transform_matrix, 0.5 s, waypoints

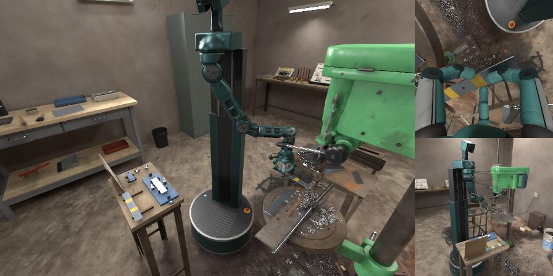R 11 407 776, 3 0 -100, -99 -11 -3, 28, tips 0 -26 137, 12 7 131, -23 13 137. Base. Camera 981 446 1503, -77 -43 -47, -47 88 -4
matrix: 0.105 -0.994 0.031 0.011 -0.994 -0.105 0.004 0.407 -0.001 -0.031 -1.000 0.776; gripper: 0.028; thumb: 0.000 -0.026 0.137; index: 0.012 0.007 0.131; middle: -0.023 0.013 0.137
base: 0.000 0.000 0.000

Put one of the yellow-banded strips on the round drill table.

matrix: 0.105 -0.994 0.036 0.017 -0.994 -0.105 0.015 0.417 -0.011 -0.038 -0.999 0.775; gripper: 0.013; thumb: 0.000 -0.016 0.131; index: 0.013 0.006 0.131; middle: -0.013 0.006 0.131
